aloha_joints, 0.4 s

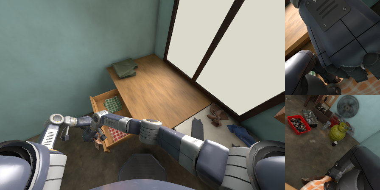R joints -51 54 -44 22 76 -52 -73, 268 336 802, -2 4 -100, -50 86 4, 0, tips 15 35 125, 22 50 125, 6 51 126, -13 48 122, -28 49 109. L joints 102 40 -91 79 76 -76 -85, 348 383 800, -3 4 -100, -50 86 4, 0, tips 15 -35 125, 24 -48 125, 7 -50 125, -10 -43 56, -22 -42 51. Torso joints 653. Base. Head 0 52. Camera 107 4 1507, 62 0 -79, 0 -100 0
[1.779, 0.704, -1.584, 1.380, 1.320, -1.330, -1.487, 0.00, 0.015, -0.035, 0.125, 0.024, -0.048, 0.125, 0.007, -0.050, 0.125, -0.010, -0.043, 0.056, -0.022, -0.042, 0.051, -0.894, 0.948, -0.760, 0.382, 1.327, -0.911, -1.275, 0.00, 0.015, 0.035, 0.125, 0.022, 0.050, 0.125, 0.006, 0.051, 0.126, -0.013, 0.048, 0.122, -0.028, 0.049, 0.109, 0.653, 0.000, 0.000, 0.000, 0.001, 0.906]

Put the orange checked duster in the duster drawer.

[1.722, 0.670, -1.613, 1.393, 1.255, -1.272, -1.407, 0.00, 0.020, -0.073, 0.105, 0.017, -0.029, 0.116, 0.005, -0.034, 0.115, -0.010, -0.043, 0.056, -0.021, -0.041, 0.051, -0.799, 0.877, -0.753, 0.463, 1.323, -0.932, -1.329, 0.00, 0.021, 0.077, 0.103, 0.018, 0.028, 0.114, 0.005, 0.039, 0.120, -0.012, 0.043, 0.119, -0.028, 0.049, 0.109, 0.654, 0.000, 0.000, 0.000, 0.002, 0.906]
